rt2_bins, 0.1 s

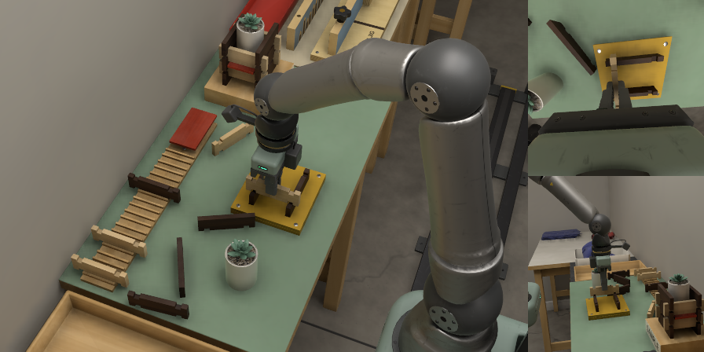R 408 -159 73, 0 0 -100, -1 -100 0, 8. Camera 113 688 1135, 23 -61 -76, -93 -37 2

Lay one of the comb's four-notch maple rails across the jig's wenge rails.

0 128 128 127 128 128 128 254
